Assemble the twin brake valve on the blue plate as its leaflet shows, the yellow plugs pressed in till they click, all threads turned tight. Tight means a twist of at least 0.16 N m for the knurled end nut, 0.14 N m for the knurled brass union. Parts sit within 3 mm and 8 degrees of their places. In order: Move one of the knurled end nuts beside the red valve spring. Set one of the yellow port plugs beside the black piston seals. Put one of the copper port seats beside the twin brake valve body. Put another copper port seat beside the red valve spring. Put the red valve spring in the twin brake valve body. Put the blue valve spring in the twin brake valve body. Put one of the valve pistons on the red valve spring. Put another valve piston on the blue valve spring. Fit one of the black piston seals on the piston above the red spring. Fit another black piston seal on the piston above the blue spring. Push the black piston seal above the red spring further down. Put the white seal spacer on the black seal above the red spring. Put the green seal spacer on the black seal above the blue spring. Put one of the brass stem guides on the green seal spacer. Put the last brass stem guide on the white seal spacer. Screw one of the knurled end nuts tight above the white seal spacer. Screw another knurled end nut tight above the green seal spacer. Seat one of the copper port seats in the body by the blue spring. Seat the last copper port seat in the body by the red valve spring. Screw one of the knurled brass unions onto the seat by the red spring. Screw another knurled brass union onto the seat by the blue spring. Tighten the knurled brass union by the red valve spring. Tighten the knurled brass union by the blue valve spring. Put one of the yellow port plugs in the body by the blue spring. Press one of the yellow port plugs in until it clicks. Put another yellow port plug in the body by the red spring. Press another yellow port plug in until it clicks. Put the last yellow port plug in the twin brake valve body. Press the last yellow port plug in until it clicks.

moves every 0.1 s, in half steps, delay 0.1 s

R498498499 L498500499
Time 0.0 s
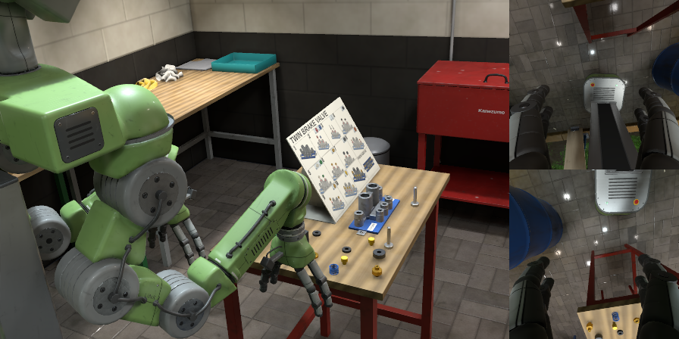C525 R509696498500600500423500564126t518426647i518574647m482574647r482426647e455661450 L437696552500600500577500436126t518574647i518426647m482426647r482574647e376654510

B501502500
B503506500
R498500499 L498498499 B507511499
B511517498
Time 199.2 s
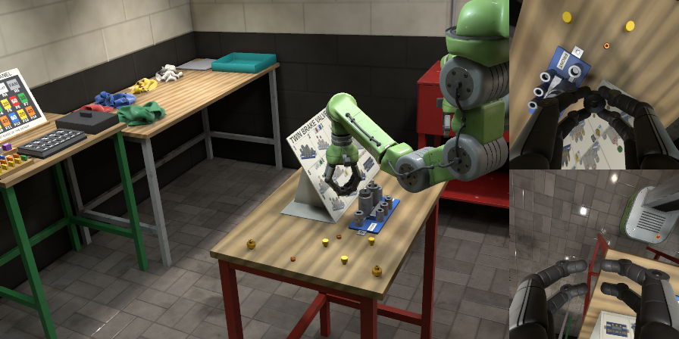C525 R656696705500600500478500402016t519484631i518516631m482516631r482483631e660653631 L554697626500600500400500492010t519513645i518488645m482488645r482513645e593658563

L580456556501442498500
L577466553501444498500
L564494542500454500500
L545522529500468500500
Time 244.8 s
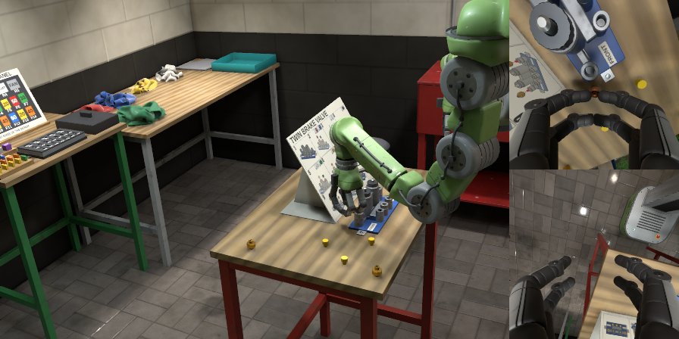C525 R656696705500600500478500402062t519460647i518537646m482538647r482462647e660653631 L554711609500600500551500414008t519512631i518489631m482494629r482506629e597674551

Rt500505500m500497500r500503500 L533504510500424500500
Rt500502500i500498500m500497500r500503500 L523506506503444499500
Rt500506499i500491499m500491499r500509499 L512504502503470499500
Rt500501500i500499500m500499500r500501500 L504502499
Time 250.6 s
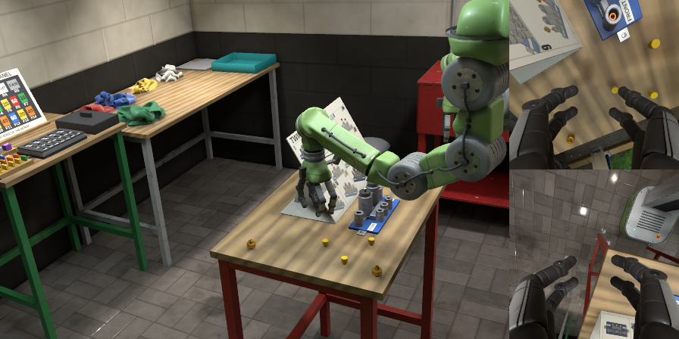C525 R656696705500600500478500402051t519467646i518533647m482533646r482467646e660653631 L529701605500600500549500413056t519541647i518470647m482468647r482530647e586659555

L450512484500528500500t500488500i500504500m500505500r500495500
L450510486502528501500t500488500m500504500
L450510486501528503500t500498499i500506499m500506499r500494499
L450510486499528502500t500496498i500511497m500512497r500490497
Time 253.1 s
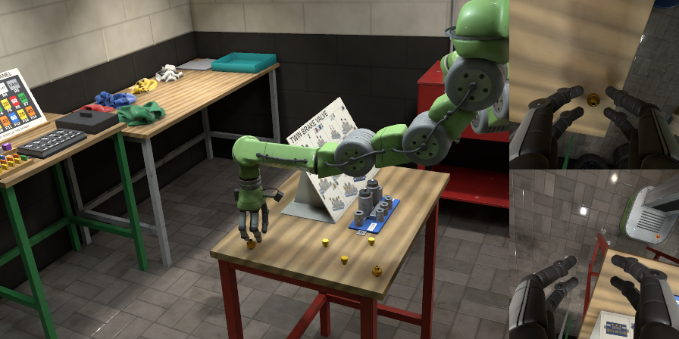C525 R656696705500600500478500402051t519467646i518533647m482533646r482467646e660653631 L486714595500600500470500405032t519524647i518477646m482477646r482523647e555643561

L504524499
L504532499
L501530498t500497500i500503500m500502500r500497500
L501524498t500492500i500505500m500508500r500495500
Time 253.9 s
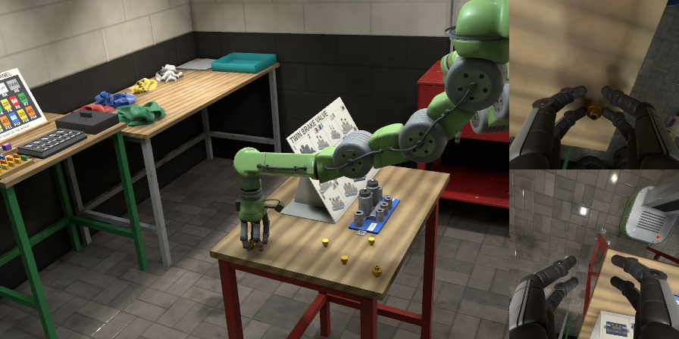C525 R656696705500600500478500402051t519467646i518533647m482533646r482467646e660653631 L486722595500600500470500405020t519517647i518482647m482481647r482520647e554644561

L503500499t500498499i500504498m500508498r500493498
Lt500495497i500509496m500514495r500488495
Lt500492496i500512495m500517494r500484494
Lm500516494
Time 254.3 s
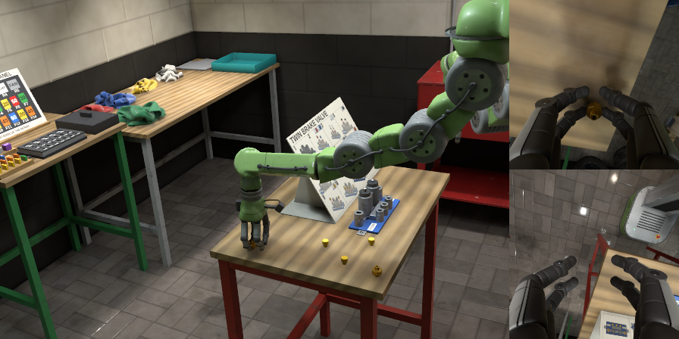C525 R656696705500600500478500402051t519467646i518533647m482533646r482467646e660653631 L486722595500600500470500405010t519513645i518487645m482482647r482519647e554644561

L502498501t500497499
hold
hold
hold
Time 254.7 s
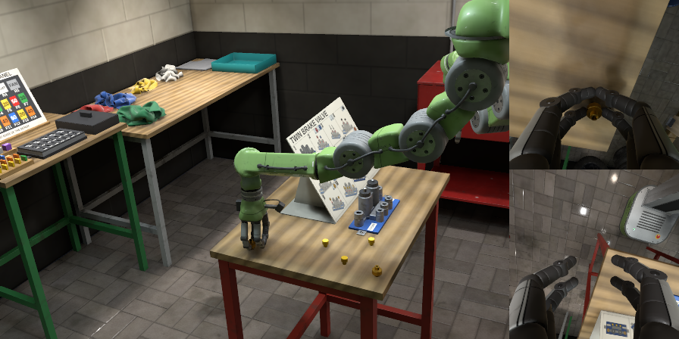C525 R656696705500600500478500402051t519467646i518533647m482533646r482467646e660653631 L486722595500600500470500405000t519508643i518494642m482483646r482519646e554644561

L525484502500508500500
L550470507500516500500
L580468514499524502500
L603470520500532500500
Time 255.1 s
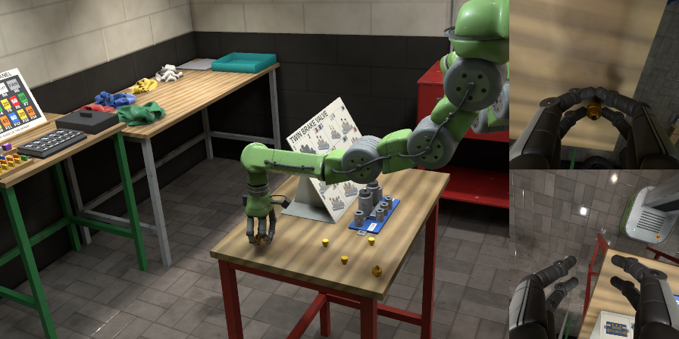C525 R656696705500600500478500402051t519467646i518533647m482533646r482467646e660653631 L493719596500600500462500407000t519508643i518494642m482483646r482519646e559648560

L615474522500536500500
L615474524500536500500
L615478524499536497500
L614478526499536497500
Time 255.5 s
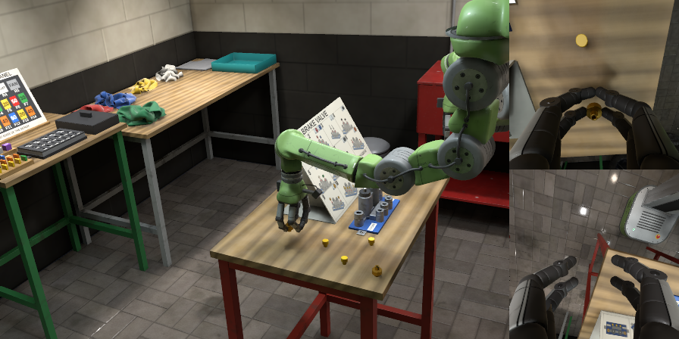C525 R657696705500600500478500402051t519467646i518533647m482533646r482467646e660653631 L517713601498600500440499420000t519508643i518494642m482482646r482519646e578655556

L614478526501536498500
L615476524501536498500
L617476523499536497500
L615478522499536497500
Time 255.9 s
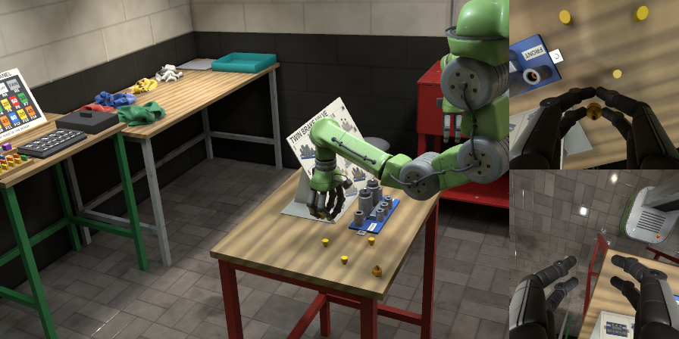C525 R656696705500600500478500402051t519467646i518533647m482533646r482467646e660653631 L541708607499600500421499439000t519508643i518494642m482482646r482519646e593658552

L607486521499534497500
L591494519501528498500
L561506513501518498500
L532514505501510498500
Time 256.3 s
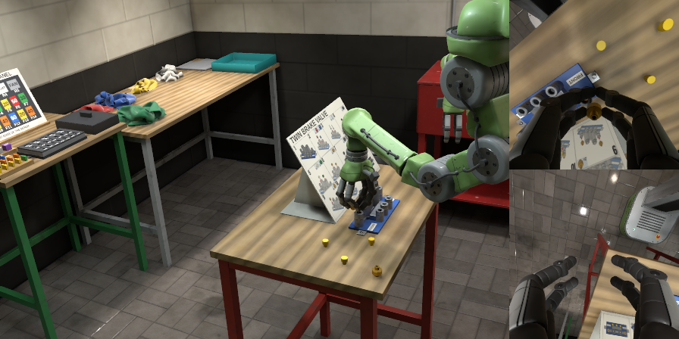C525 R656696705500600500478500402051t519467646i518533647m482533646r482467646e660653631 L562706611499600500409499457000t519508643i518494642m482482646r482519646e602658547

L513512500
hold
hold
hold
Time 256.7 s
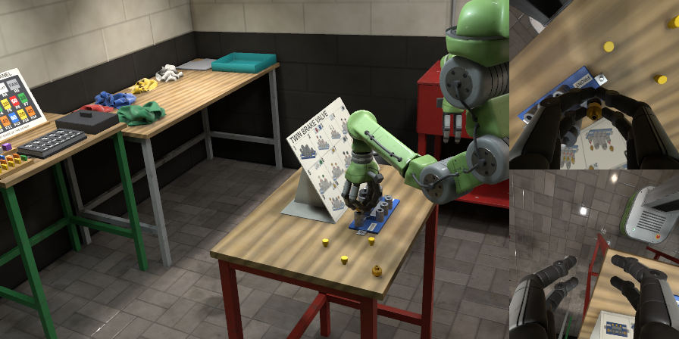C525 R656696705500600500478500402051t519467646i518533647m482533646r482467646e660653631 L564708612500600500408500460000t519508643i518494642m482482646r482519646e604659546

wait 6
L501498496
hold
hold
hold
L501506498t500493496i500510495m500524489r500476489
L501514498500502500500t500485492i500520488m500534481r500465481
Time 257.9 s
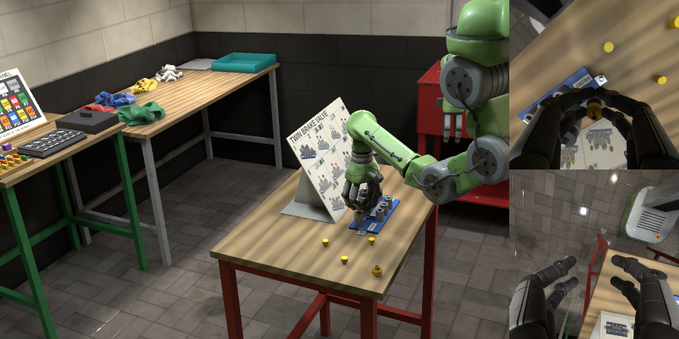C525 R656696705500600500478500402051t519467646i518533647m482533646r482467646e660653631 L564708611500600500408500460000t519508643i518494642m482482646r482519646e604659546

L501514496t500488494i500516491m500531484r500468484
L501508496t500496498i500506497m500522491r500478491
L501504496500504500500t500503501i500497502m500513496r500488496
L499500496500516500500t500509503i500489504m500505499r500496499
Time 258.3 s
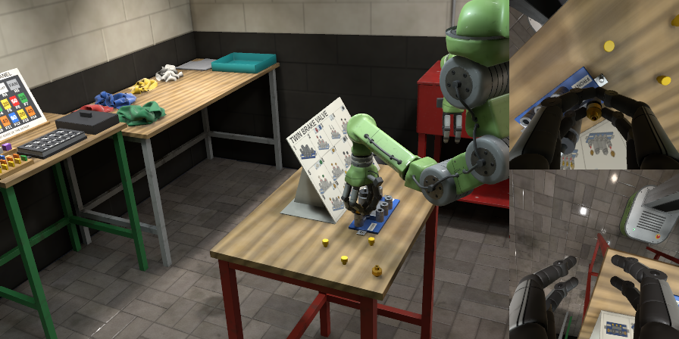C525 R656696706500600500478500402051t519467646i518533647m482533646r482467646e660653631 L564711612500600500408500461000t519507642i518496641m482483646r482518646e604660546

L494500494500556500500m500505499r500495499
L486502493500598500500t500501500i500499500m500511496r500488496
L482502498500616500500t500485493i500519490m500528487r500471487
L483500500500620500500t500473485i500535477m500542473r500457473
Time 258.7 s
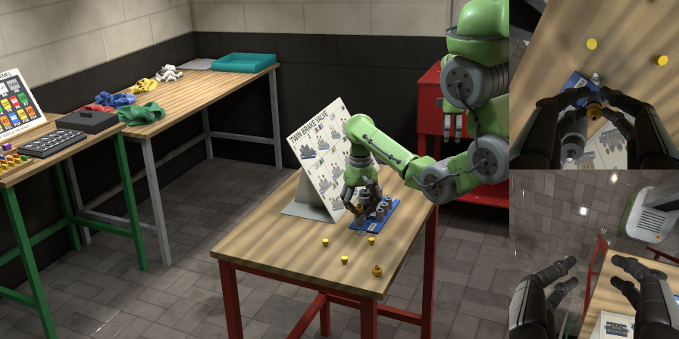C525 R656696705500600500478500402051t519467646i518533647m482533646r482467646e660653631 L563711611500600500400500500011t519514645i518487644m482482646r482519646e603658546

L483500505499622502500t500475484i500533475m500546467r500453467
L487500508499622502500t500481488i500526482m500543472r500456472
L490498511500620500500t500489493i500516490m500534481r500465481
L493498513500612500500t500505501i500496502m500513495r500485495
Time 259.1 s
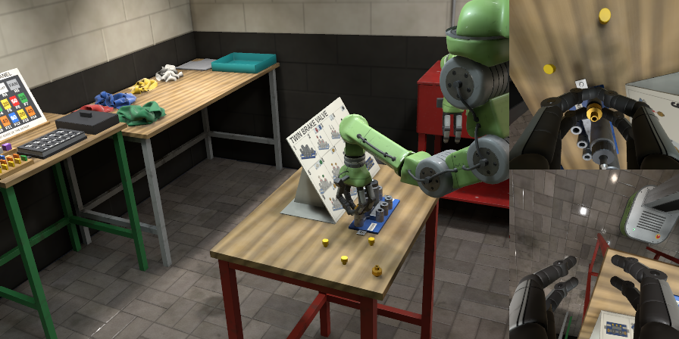C525 R656696705500600500478500402051t519467646i518533647m482533646r482467646e660653631 L559711613500600500437500578000t519506642i518497640m482484646r482518646e601655549

L497498508502572501500t500517504i500481506m500497500r500501500
Lt500517505i500479507m500495501r500503501
L501500496500504500500t500511503m500495501r500503501
Li500494502
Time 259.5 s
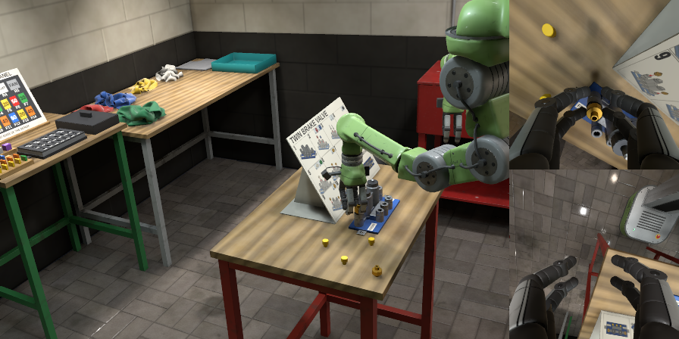C525 R656696705500600500478500402051t519467646i518533647m482533646r482467646e660653631 L558711615500600500486500599022t519521646i518483645m482481646r482521646e600653550

Li500499500m500499500r500501500
R496498499t500502501i500497500m500498501r500502501 Lt500501500i500498500m500498500r500503500
R472498496500496500500t500508501i500495500m500492501r500508501 L501498498502498501500
R445498493501492498500t500505500i500495500m500495500r500505500 L501498498502494501500i500499500r500501500
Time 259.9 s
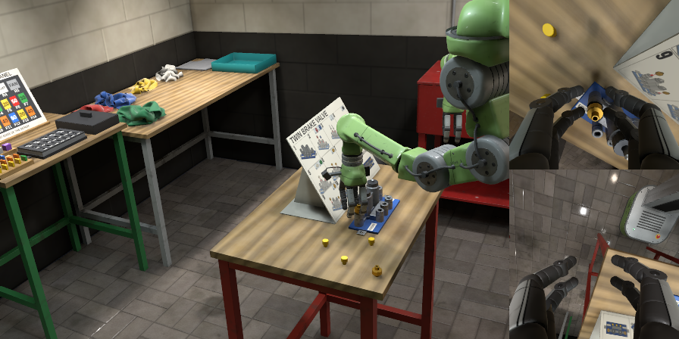C525 R656696705500600500478500402050t519467646i518533647m482533646r482467646e660653631 L558711615500600500486500599032t519524646i518476647m482478647r482523647e600652550

R415496487501490498500t500506500i500495500m500494500r500506500 L501498498500492500500
R395496480500488500500i500494500m500496500r500505500 L501494498t500498500i500503499m500503499r500496499
R387496471499486502500t500504499i500495499m500495499r500505499 L499470496500502500500t500496499i500507498m500506498r500493498
R389496465499486502500t500501500i500498500m500498500r500502500 L496444492500506500500t500485495i500523492m500522492r500477492
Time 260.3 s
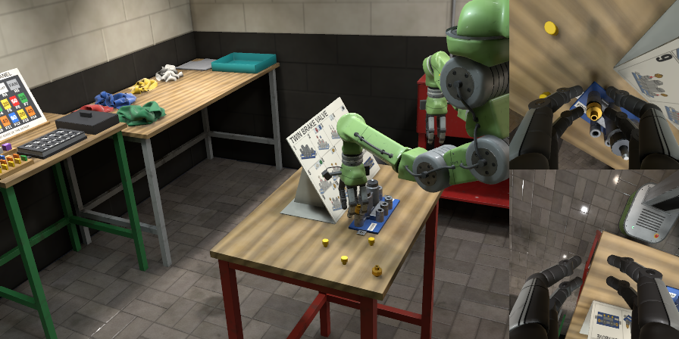C525 R639696704501600500485500401036t519475647i518526647m482526647r482474647e657653632 L558710615500600500482500598033t519524646i518476647m482477647r482524647e600653550

R392496457499486502500i500499500 L483426481500502500500t500499500i500501500m500501500r500499500
R393496449499486502500 L471424468500496500500t500490497i500513495m500513495r500487495
R394496445499486502500 L464446464500492500500t500505503i500490504m500490504r500510504
R397496444501486503500 L463476461500490500500i500492503r500509503
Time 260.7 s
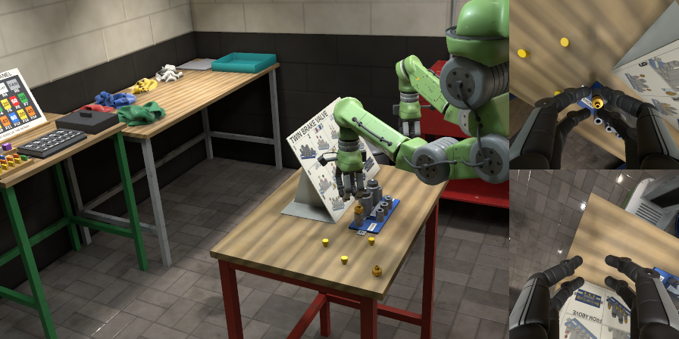C525 R615695695501600500496500400032t519476647i518524647m482524647r482476647e653654632 L554696612499600500483500599013t519516644i518488644m482488643r482512644e599647550

R399498439499486502500 L454494450498486499500
R403498432499486502500 L446500436498482499500e488512487
R410496424499486502500e472498494 L440502419500480500500t500501500e490514481
R417496417499486502500e477486488 L435500407500478500500e491506478
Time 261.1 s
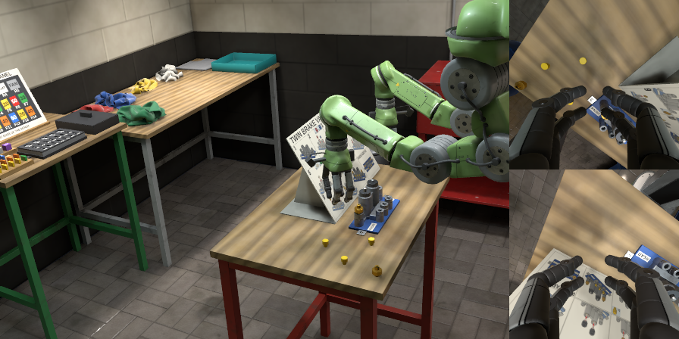C525 R593695683501600500506500400032t519476647i518524647m482524647r482476647e646655632 L544694601500600500473500596024t519520647i518480646m482480647r482520647e597646547

R424492409499486504500 L436498399499476502500e488500479
R432496404499486502500 L439502396499476502500
R437498401499488502500 L444502395499476502500
R440498400499488502500 L446500394497476501500
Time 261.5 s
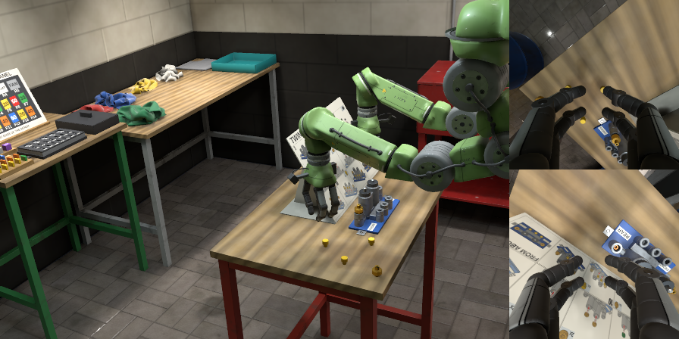C525 R576694664501600501517500401032t519476647i518524647m482524647r482476647e641653629 L530694580500600501457499590025t519520647i518480646m482480647r482520647e596647542

R445498398497486501500 L454502390498476499500
R451496393497486501500 L462500387498476499500
R461496389499488502500 L473500384497478501500
R473496386499488502500 L482500383497478501500
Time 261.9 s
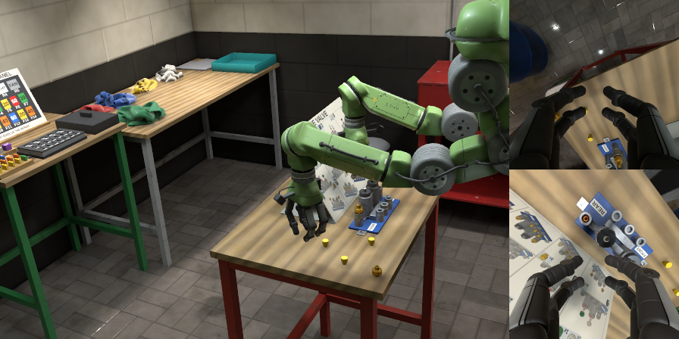C525 R563694642501600500526500404032t519476647i518524647m482524647r482476647e635653625 L519694557501600501441500581025t519520647i518480646m482480647r482520647e592647538

R481496385497488501500 L489500381499476502500
R488496385497488501500e487492470 L495500382499476502500
R492496385497486501500 L504500382497476501500
R497496384497486501500 L511500385498476499500
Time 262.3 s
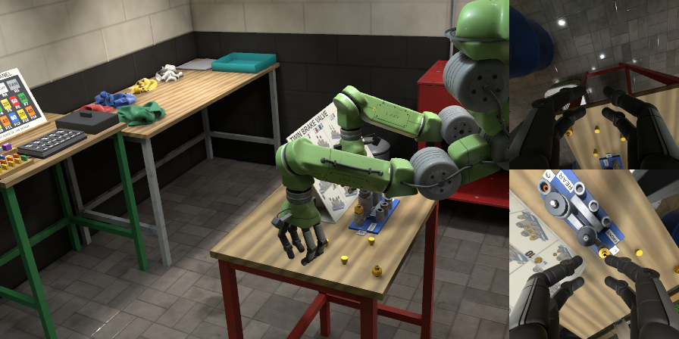C525 R558693617501600501535500406032t519476647i518524647m482524647r482476647e632653618 L516695531500600501428499570025t519520647i518480646m482480647r482520647e592647532

R503498384497488501500 L519502392498478499500
R507498386498488499500 L522500404497480501500
R515498386498488499500 L522498427497484501500
R523496387499488502500 L521498446498488499500
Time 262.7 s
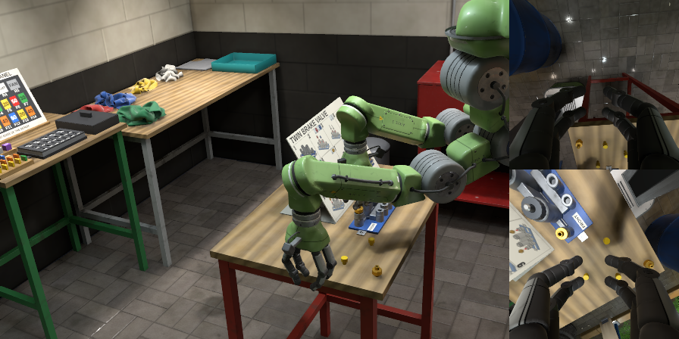C525 R558693592501600501544500410032t519476647i518524647m482524647r482476647e629653610 L519695508500600501418499557025t519520647i518480646m482480647r482520647e592646527

R531498390499488502500 L532500441498486499500
R536504394497488501500 L549500428498482499500e515512488
R536530405498490499500e508508467 L573500426498478499500
R533558420498492499500e507520473 L594500438500478500500
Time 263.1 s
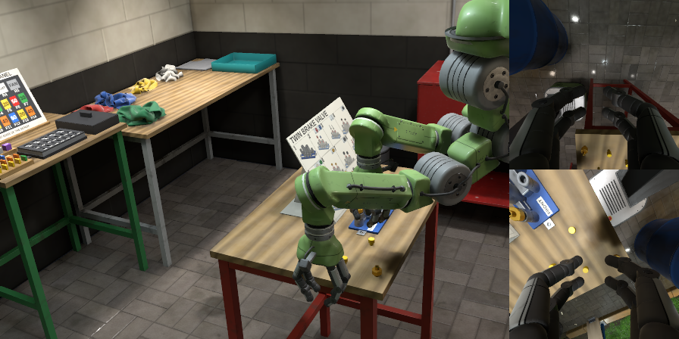C525 R563693567500600501552501415032t519476647i518524647m482524647r482476647e628653602 L525696494500600500412500547025t519520647i518480646m482480647r482520647e594647525

R522574450 L609498462500480500500
R510582482497498501500 L616500484498480499500
R503564499 L609498498498482499500
R501542504 L598500505499486497500
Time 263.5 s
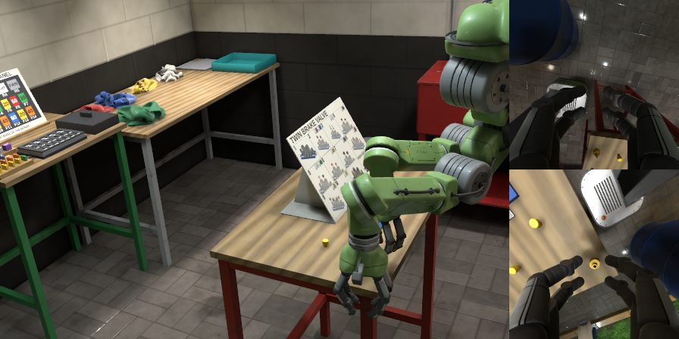C525 R567708555501600501555500417032t519476647i518524647m482524647r482476647e630659598 L547696484499600500405499532025t519520647i518480647m482480647r482520647e608648530

R501520504 L571502504501492498500
L544502501501496498500
L521500501
hold
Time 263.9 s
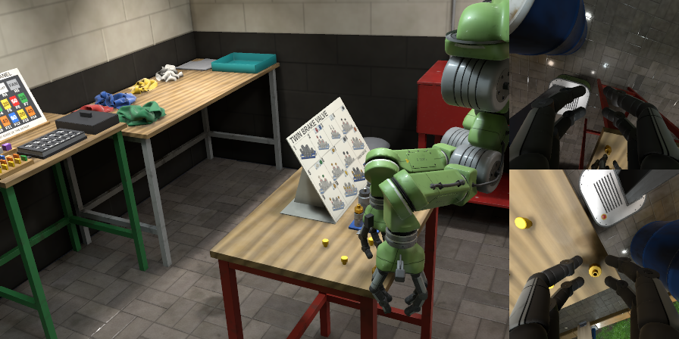C525 R567714556500600500555500417032t519476647i518524647m482524647r482476647e630661598 L562696484499600500403499525025t519520647i518480647m482480647r482520647e616648538

L502500501
hold
hold
hold
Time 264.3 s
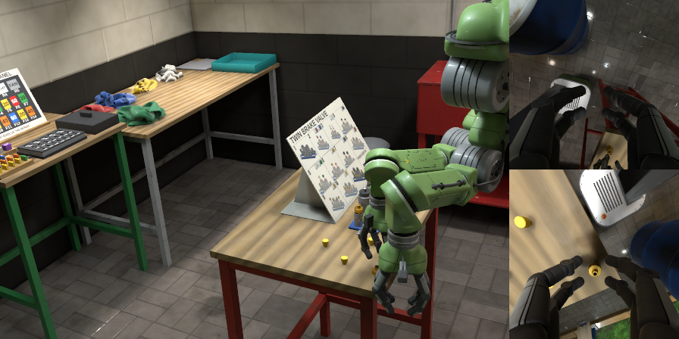C525 R567714555500600500555500417032t519476647i518524647m482524647r482476647e630661598 L563696484499600500403499525025t519520647i518480647m482480647r482520647e617648538

hold
hold
L503498503
R503500503
hold
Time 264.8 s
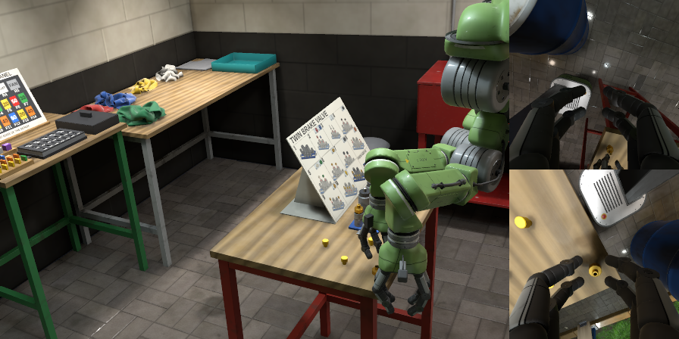C525 R567714555500600500555500417032t519476647i518524647m482524647r482476647e630661598 L563696484500600500403500525025t519520647i518480647m482480647r482520647e617648538

hold
R502498501
hold
R502506501
R504518501
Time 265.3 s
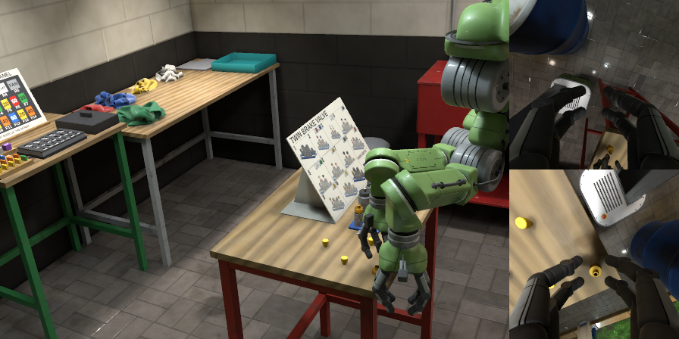C525 R567714556500600500555500417032t519476647i518524647m482524647r482476647e631662599 L563696484500600500403500525025t519520647i518480647m482480647r482520647e617648538

R504528501
R504532501
R504528501t500506500i500495500m500495500r500505500
R502520501
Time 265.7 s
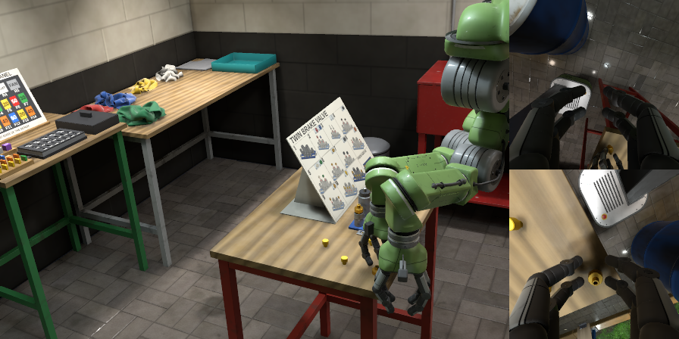C525 R568720556500600500555500417032t519476647i518524647m482524647r482476647e631663599 L563696484500600500403500525025t519520647i518480647m482480647r482520647e617648538

R502510501t500506500i500495500m500495500r500506500
R502504501t500506500i500495500m500499500r500506500
Rt500504500i500495500r500501500
Rt500502499i500497499m500495498r500504498
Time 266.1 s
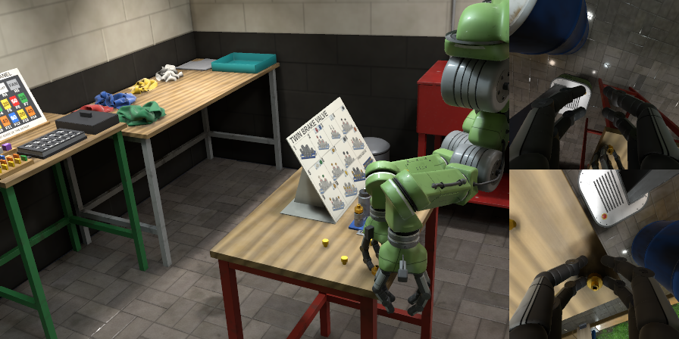C525 R568722556500600500555500417017t519485647i518517647m482521647r482482647e631664599 L563696484500600500403500525025t519520647i518480647m482480647r482520647e617648538

Rt500504498i500493497m500489497r500509497
R503488510500496500500t500507496i500489495m500484494r500515494
R506466524500490500500t500507496i500489495m500484494r500515494
R510452550500482500500t500504498i500494497
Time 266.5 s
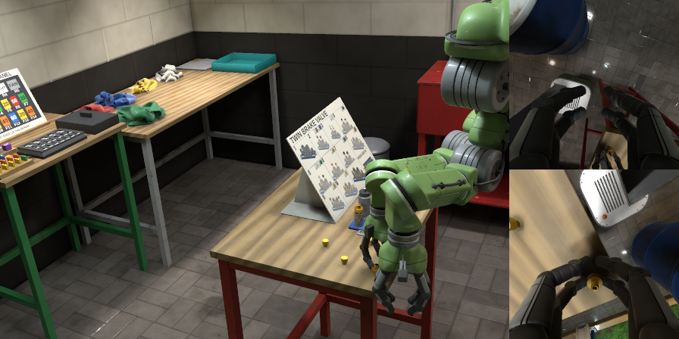C525 R568721557500600500557500418001t519491644i518508643m482519646r482482646e632664599 L563696484500600500403500525025t519520647i518480647m482480647r482520647e617648538

R514450581500470500500
R515452601500462500500t500498501i500502501m500489496r500511496
R516456610501458498500t500494503i500508504m500495499r500504499
R516460610503456499500t500496502i500505503m500493498r500507498
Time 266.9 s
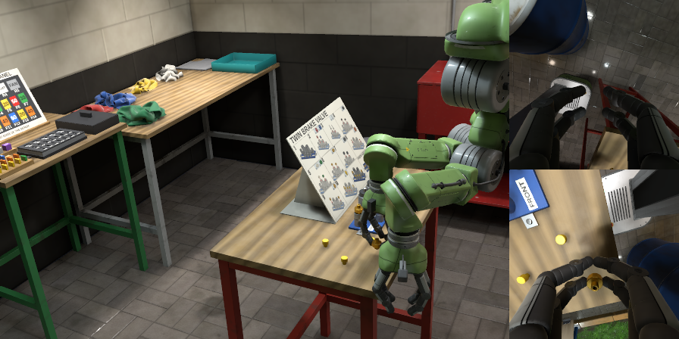C525 R570710574500600499574500433000t519491644i518507642m482519646r482482646e638663607 L563696484500600500403500525025t519520647i518480647m482480647r482520647e617648538

R516462610502456501500t500502499i500498499m500487495r500513495 L502500501
R516462610502456501500t500506497i500492496m500484494r500516494
R516462612503456499500
R516462612503458499500t500502499i500497498
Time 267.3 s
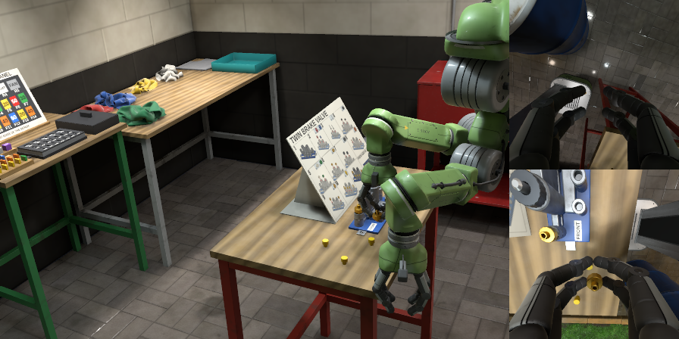C525 R574702598499600499592500460000t519492643i518506642m482519646r482482646e646659615 L563696484500600500403500525025t519520647i518480647m482480647r482520647e617648538

R516462612503458499500
R516460612503456499500t500495502i500507503m500494498r500506498
R517460612501456498500t500494503i500508504m500495499r500504499e508474513
R516462612501456498500t500497502i500505502m500493498r500507498e500486513
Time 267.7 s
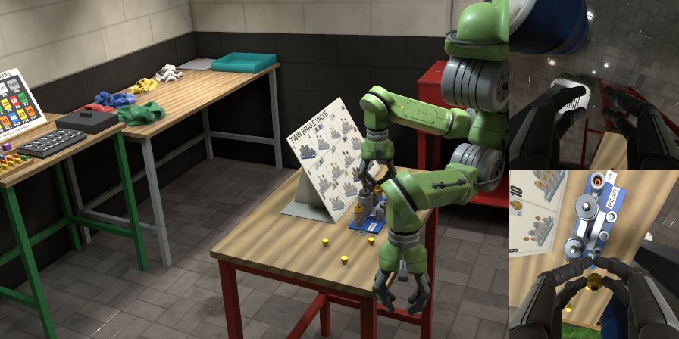C525 R577694622500600500600500491003t519490644i518509643m482519646r482482646e651652619 L563696484500600500403499525025t519520647i518480647m482480647r482520647e617648538

R516462612502456501500t500504499i500495498m500487496r500513496e493486514
R514466611502458501500t500506497i500491496m500484494r500516494e488484517 Le500500500
R516476610503458499500
R515504596503462499500i500497499
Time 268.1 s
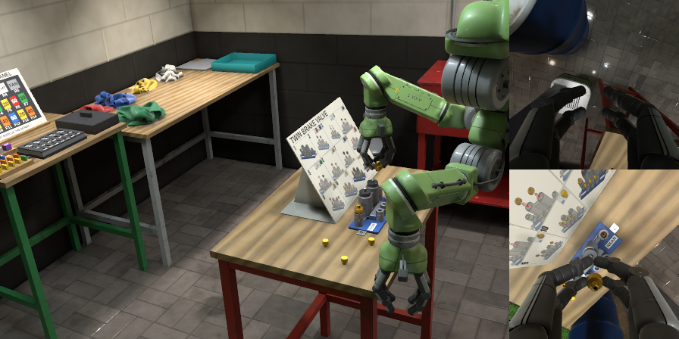C525 R580687645500600499597500522000t519492643i518506642m482519646r482482646e650648622 L563696484500600500403500525025t519520647i518480647m482480647r482520647e617647538

R511544572502472501500
R508576543502484501500t500495502i500507503m500494498r500506498
R504588518i500508503m500495499r500505499
R501578503502498501500t500499501i500502501m500490497r500510497
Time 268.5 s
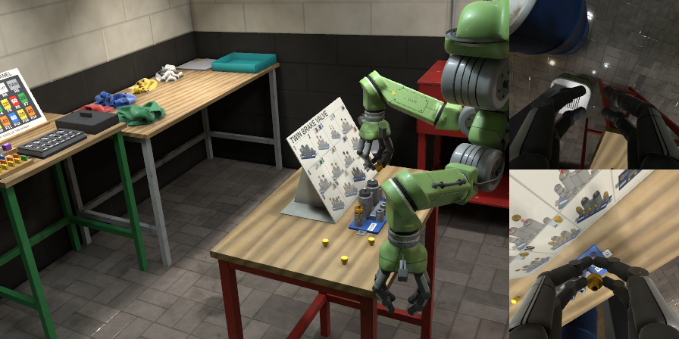C525 R582698659500600500592500539003t519490644i518509644m482519646r482482646e649651625 L563696485499600500403499525025t519520647i518480647m482480647r482520647e617648538

R501554498t500505498i500493497m500484494r500516494
R503530499
Rr500515494
Ri500498499
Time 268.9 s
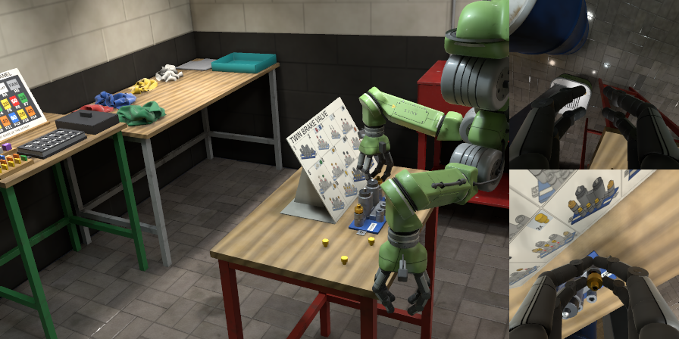C525 R582708659500600500592500540000t519492643i518506642m482518646r482482646e650657624 L563696485500600500403500525025t519520647i518480647m482480647r482520647e617648538

Rt500499500i500502500m500489496r500511496
Rt500494502i500508503m500495499r500504499
Rt500496502i500505502m500493498r500507498
Rt500502499i500498499m500487495r500513495
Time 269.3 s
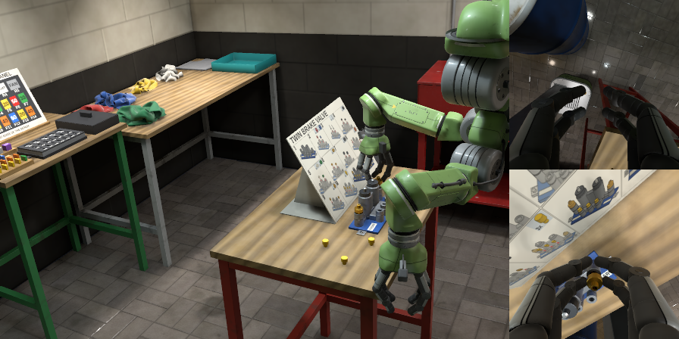C525 R582708659500600500592500540006t519489644i518510644m482519647r482482647e650657624 L563696485500600500403500525025t519520647i518480647m482480647r482520647e617648538

Rt500506498i500493497m500484494r500516494
hold
Rt500502499
hold
R501504498t500494502i500508503m500495499r500505499
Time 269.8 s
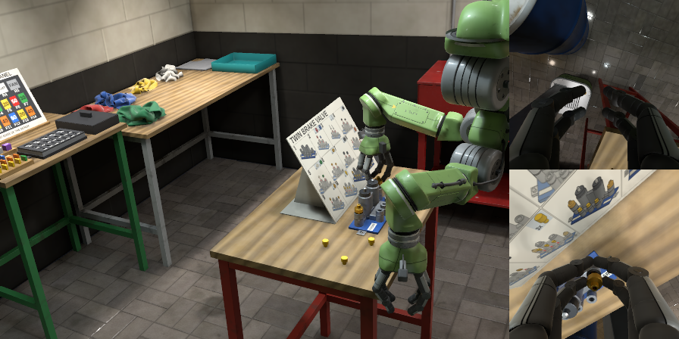C525 R582708659500600500592500540000t519492643i518506642m482518646r482482646e650657624 L563696485500600500403500525025t519520647i518480647m482480647r482520647e617648538

R501510498
R500512500t500499501i500501501m500490497r500510497
R502510501t500511495i500484492m500476489r500524489
R503508499500502500500t500521488i500470482m500463479r500537478
